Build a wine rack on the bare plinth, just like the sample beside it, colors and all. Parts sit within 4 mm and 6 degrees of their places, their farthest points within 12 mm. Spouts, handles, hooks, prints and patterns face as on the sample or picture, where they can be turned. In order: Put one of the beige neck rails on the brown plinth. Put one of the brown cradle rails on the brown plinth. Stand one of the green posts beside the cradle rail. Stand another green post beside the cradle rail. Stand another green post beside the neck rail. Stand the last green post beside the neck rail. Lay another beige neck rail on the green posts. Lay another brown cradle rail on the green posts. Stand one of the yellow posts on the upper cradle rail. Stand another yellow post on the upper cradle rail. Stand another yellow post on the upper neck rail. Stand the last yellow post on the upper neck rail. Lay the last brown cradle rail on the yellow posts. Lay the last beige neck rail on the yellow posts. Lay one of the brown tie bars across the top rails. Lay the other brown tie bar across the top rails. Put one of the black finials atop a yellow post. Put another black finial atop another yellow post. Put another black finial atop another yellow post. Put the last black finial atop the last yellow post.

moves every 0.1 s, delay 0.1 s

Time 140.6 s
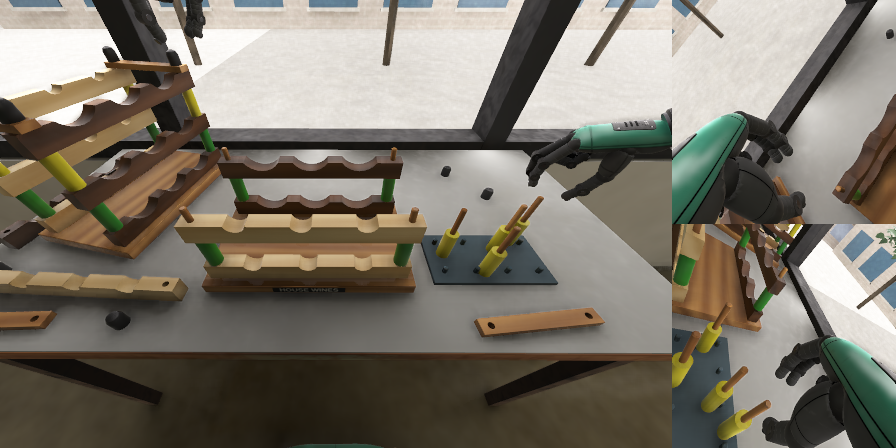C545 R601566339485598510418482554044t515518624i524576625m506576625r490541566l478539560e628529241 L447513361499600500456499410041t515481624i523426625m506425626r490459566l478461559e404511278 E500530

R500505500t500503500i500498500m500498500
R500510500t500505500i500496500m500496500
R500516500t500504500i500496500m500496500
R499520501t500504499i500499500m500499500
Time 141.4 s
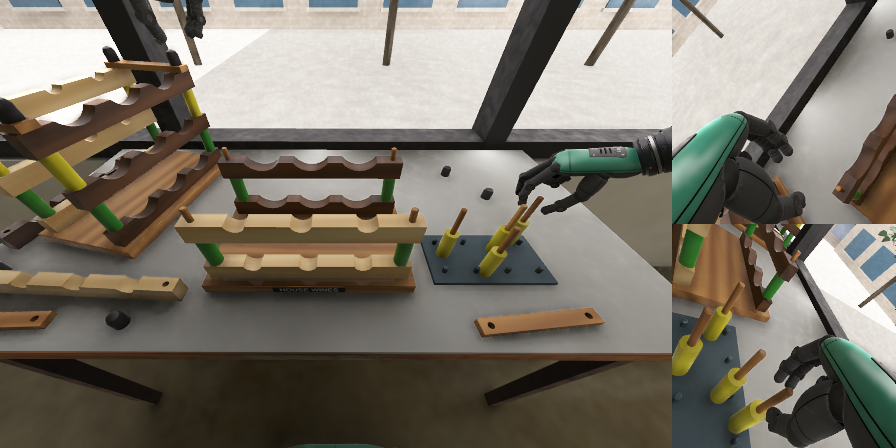C545 R601578339485598510418482555029t515527624i523571626m506570625r490540565l479539559e628531241 L447513361499600500456499410041t515481624i523426625m506425626r490459566l478461559e404511278 E500530

R500523500
R500523500t500495501
R500519500
R500514500
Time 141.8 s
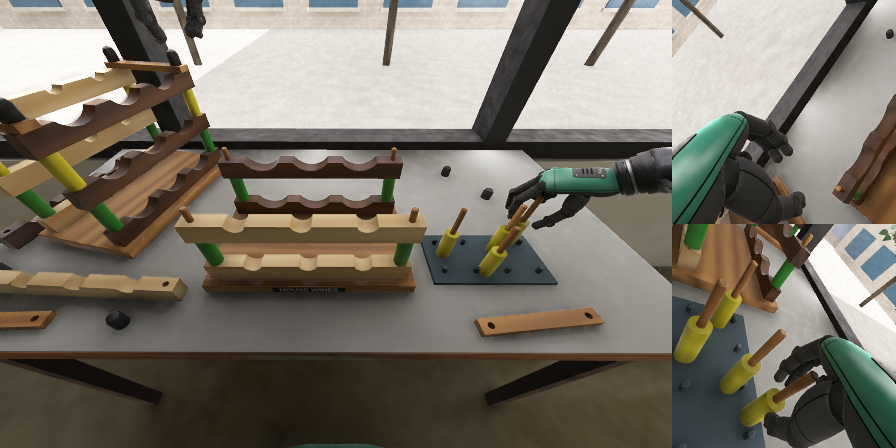C545 R601588339485598510418482555034t515523624i523571625m506571625r490541566l479539560e628533242 L447513361499600500456499410041t515481624i523426625m506425626r490459566l478461559e404511278 E500530

hold
R500502500
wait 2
Rt500506500i500495500m500495500
hold
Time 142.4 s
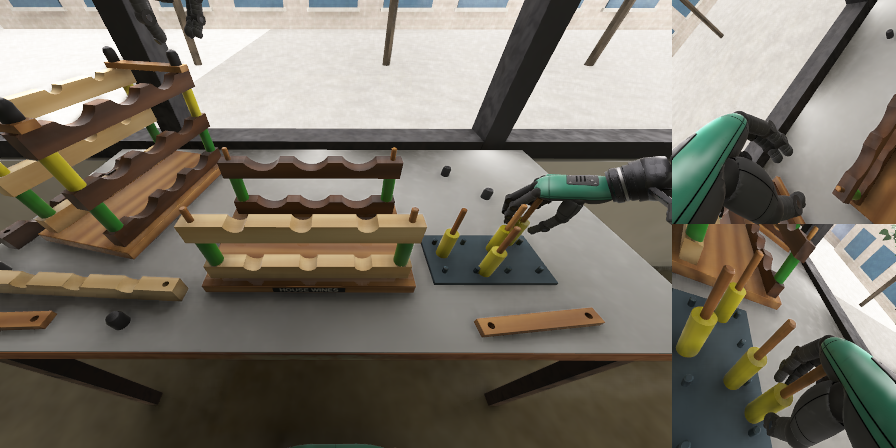C545 R601590339485598510418482555034t515523624i523571625m506571625r490541566l479539560e628534242 L447513361499600500456499410041t515481624i523426625m506425626r490459566l478461559e404511278 E500530

Rt500505500i500495500m500495500
Rt500505500i500495500m500495500
Ri500495500m500495500
Rt500499500i501500500m500494500
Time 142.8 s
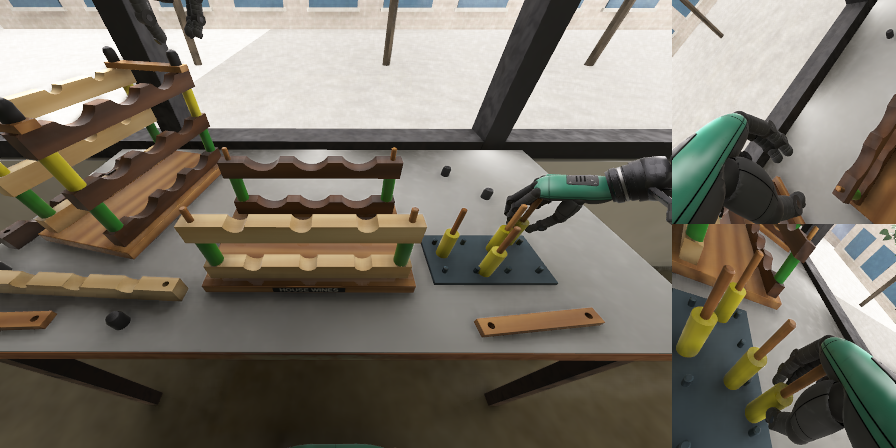C545 R601590339485598510418482555021t515528625i524565626m506564626r490541566l479539560e628534242 L447513361499600500456499410041t515481624i523426625m506425626r490459566l478461559e404511278 E500530

Rt500506498i500497499m500498499
Rt501513496i499495498m500496497r500500497l500500498
Rl501500497
Rr500500497
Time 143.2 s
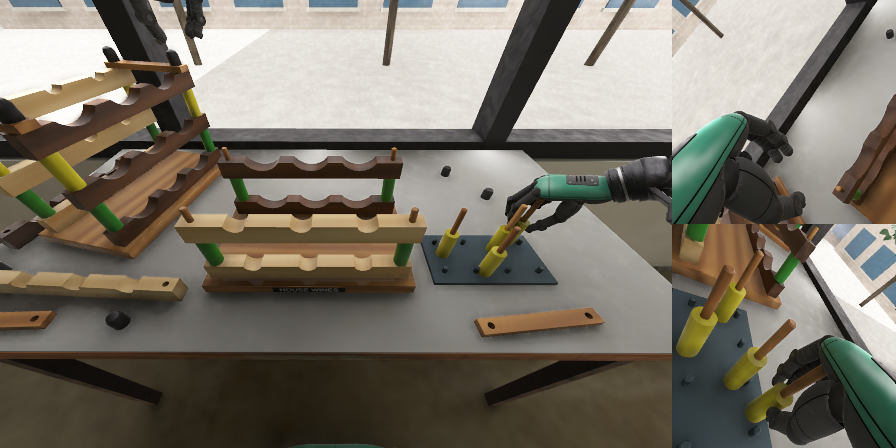C545 R601590339485598510418482555020t515529624i524564625m506563625r490541564l479539558e628534242 L447513361499600500456499410041t515481624i523426625m506425626r490459566l478461559e404511278 E500530

Ri499494498m500495498r500500497l501501497
Rr500500497
Ri499494499r500500497l500500498
Rr500500497l500500498
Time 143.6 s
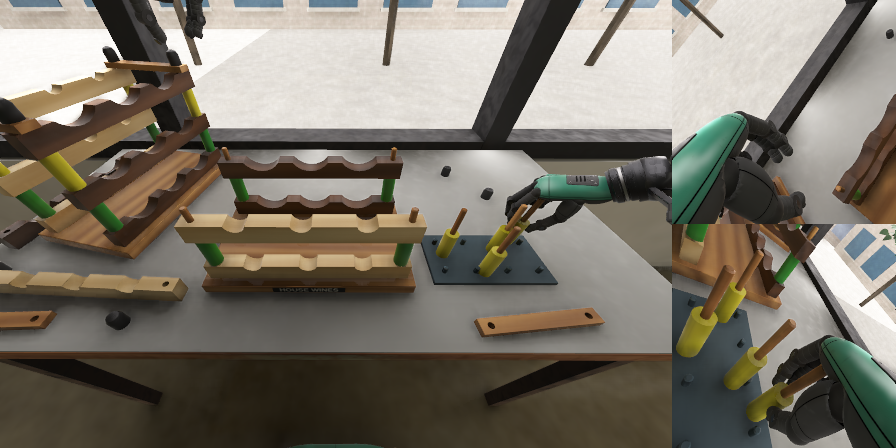C545 R601590339485598510418482555019t515529624i524564625m506563625r490541561l479540555e628534242 L447513361499600500456499410041t515481624i523426625m506425626r490459566l478461559e404511278 E500530

R500496499e500496500
R500490499r500501497l500501498
R500478500
R500466499
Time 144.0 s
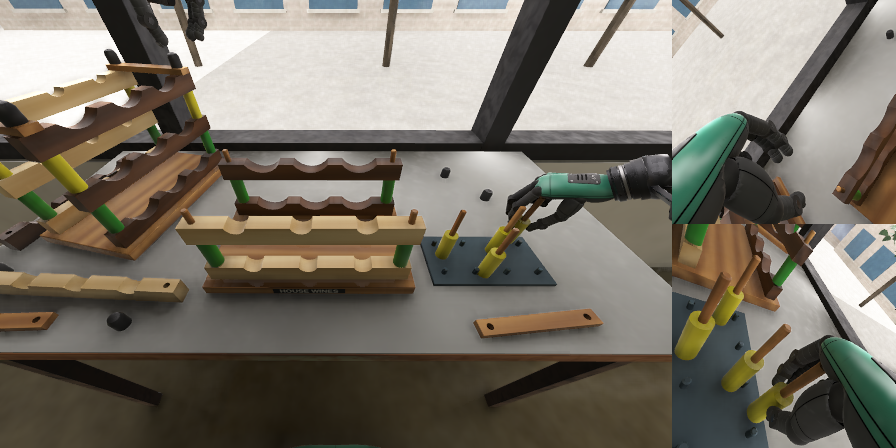C545 R601589340485598510418482555020t515529624i524564626m506563625r490541557l479541552e628533242 L447514361499600500456499410041t515481624i523426625m506425626r490459566l478461559e404512278 E500530

R499451500r499501499l500501499
R499441500
R491439502
R476444507
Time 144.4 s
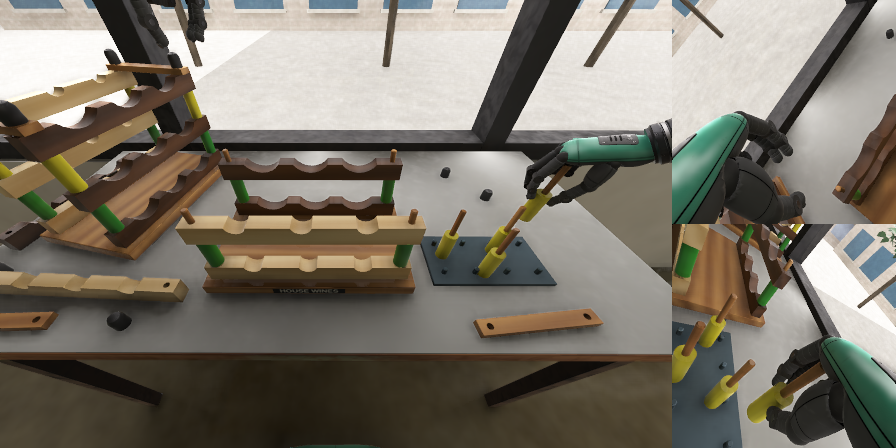C545 R601568340485598510418482555020t515529624i524564626m506563625r490542556l478542551e628531241 L447514361499600500456499410041t515481624i523426625m506425626r490459566l478461559e404512278 E500530

R459457512e493483517 Le501500500
R446471517e490481522 Le501500500
R440480519e487482525
R438484519t500512497i499493498r500501499e485486528
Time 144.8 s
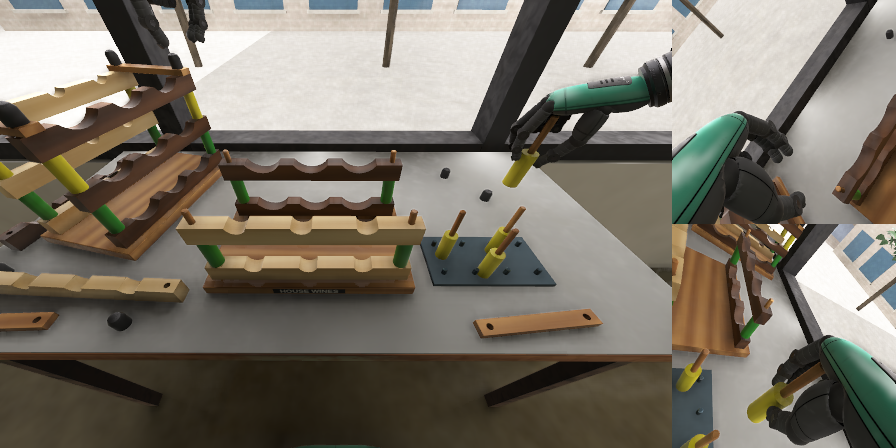C545 R584552345485598510418482555019t515529624i524564626m506563625r490542556l478542551e626524247 L447514361499600500456499410041t515481624i523426625m506425626r490459566l478461559e404511278 E500530

R439482519t500513496m500494498e482485529
R438482519t501515496i499492498m500493498e478483531
R439483518e475483531
R439483519e472482529
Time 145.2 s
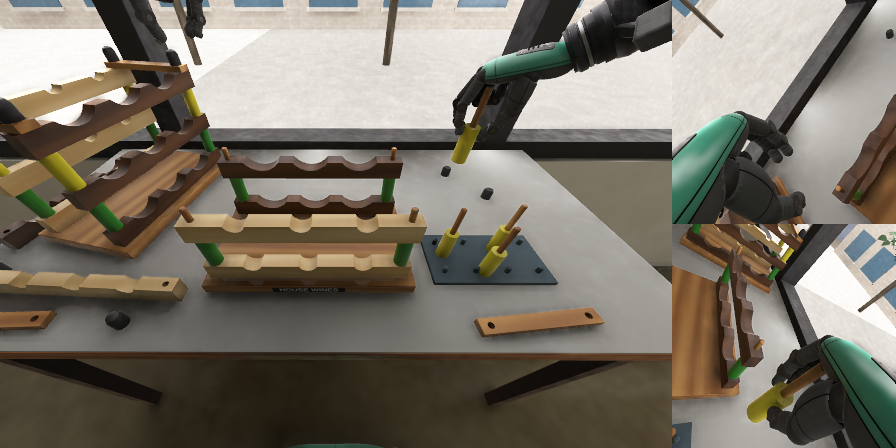C545 R559545353486598510418483555019t515530624i524564626m506563625r490543556l478542551e618517259 L447513361499600500456499410041t515481624i523426625m506425626r490459566l478461559e404511278 E500530

R442486518i499492497e470484528
R448488516e470485525
R461495511
R477502506
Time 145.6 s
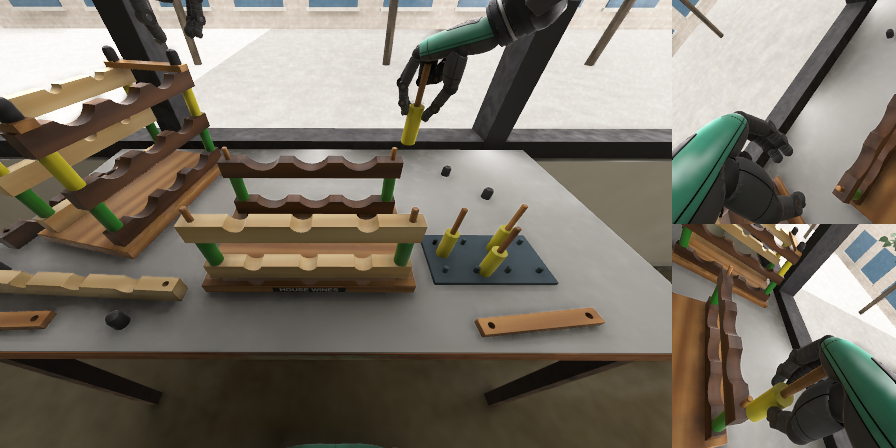C545 R536540360486599509418483555019t515530624i524563625m506563625r490543556l478542551e606511271 L447513361499600500456499410041t515481624i523426625m506425626r490459566l478461559e404511278 E500530

R491507502
R498504501
hold
R500499500501499500500
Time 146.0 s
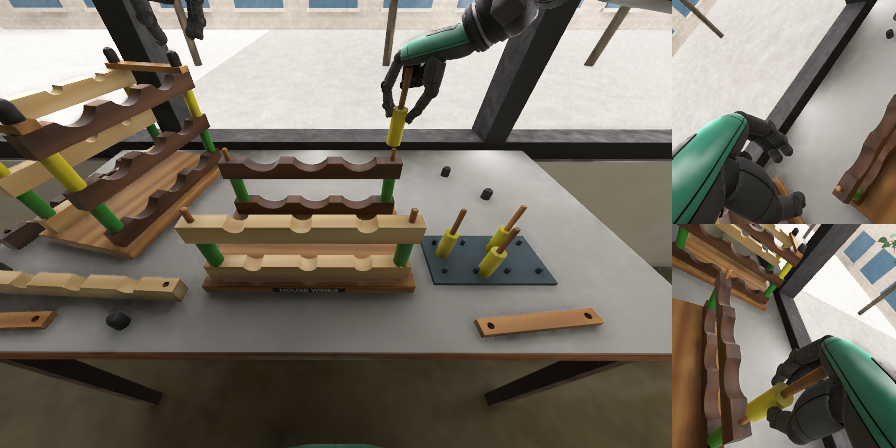C545 R532542362486598510418482555019t515530624i524563625m506563625r490543556l478542551e603510274 L447513361499600500456499410041t515481624i523426625m506425626r490459566l478461559e404511278 E500530

R500499499
hold
R500501500499500499500
R501503500497500497500
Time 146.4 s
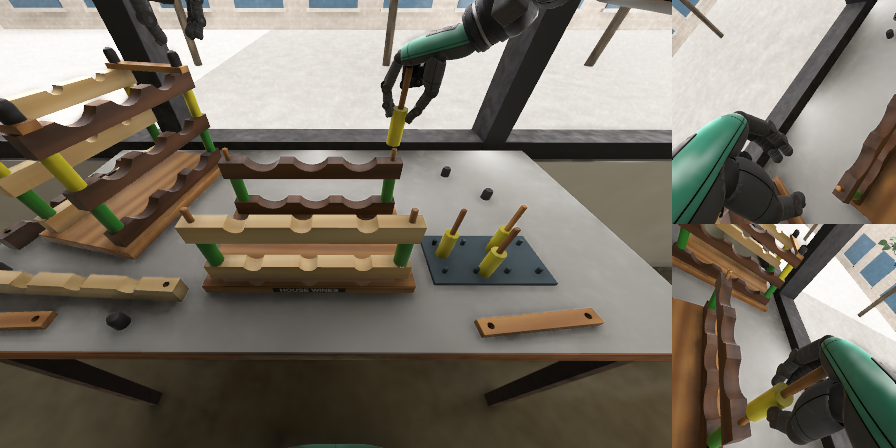C545 R532542362486598510418483554019t515529624i524563625m506563625r490543556l478542551e602510275 L447513361499600500456499410041t515481624i523426625m506425626r490459566l478461559e404511278 E500530

R501506500496500497500
R501507500
R501507500
R501507500t502516495i498493498
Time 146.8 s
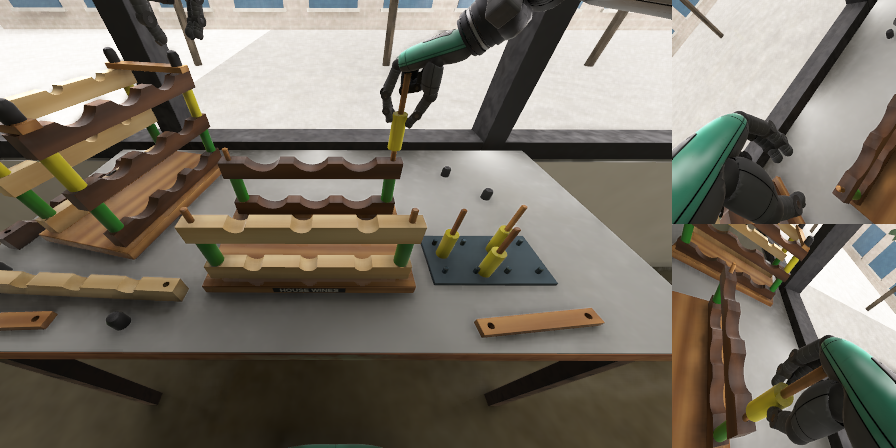C545 R533544362489599506417487554019t515530624i524563625m506563625r490543556l478542551e601510276 L447513361499600500456499410041t515481624i523426625m506425626r490459566l478461559e404511278 E500530

R500505499
hold
hold
R500501500
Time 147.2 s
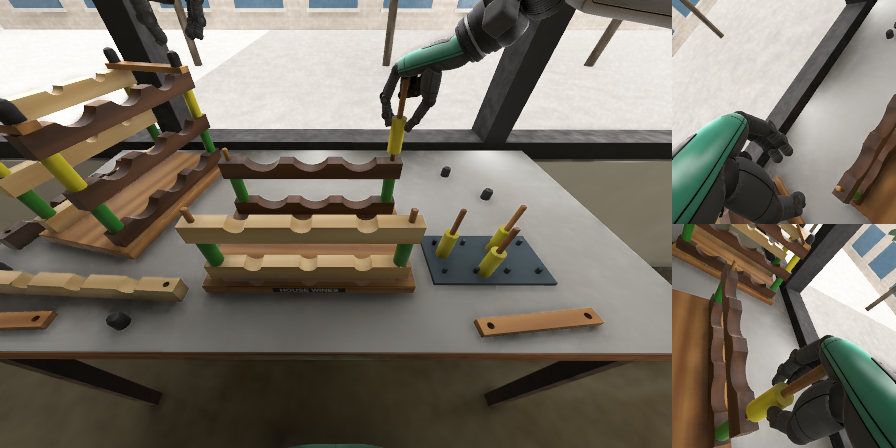C545 R533546361488599507417487554019t515530624i524564625m506563625r490543556l478542551e602511276 L447513361499600500456499410041t515481624i523426625m506425626r490459566l478461559e404511278 E500530

hold
R501501500501500502500
R503502500502500505500
R503502501503500506500
R502501501
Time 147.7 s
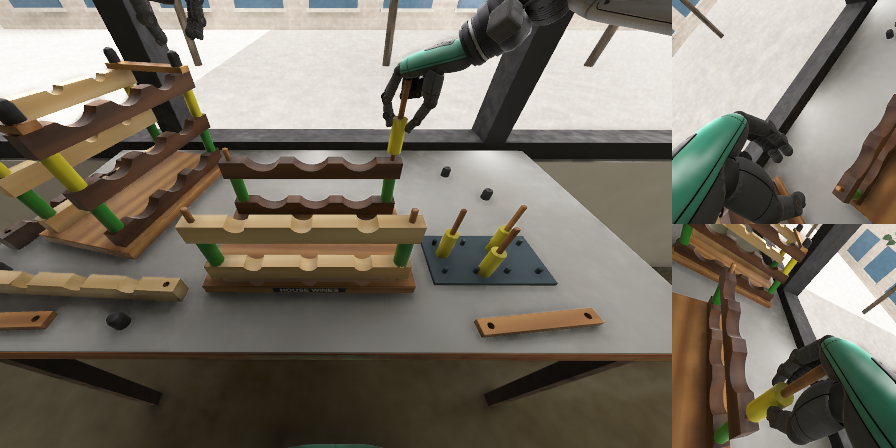C545 R533546362485598508418482554019t515530624i524564625m506563625r490543556l478542551e603512275 L447513361499600500456499410041t515481624i523426625m506425626r490459566l478461559e404511278 E500530

R500503500
R499508500499500500500
R500514501
R501519502499500499500
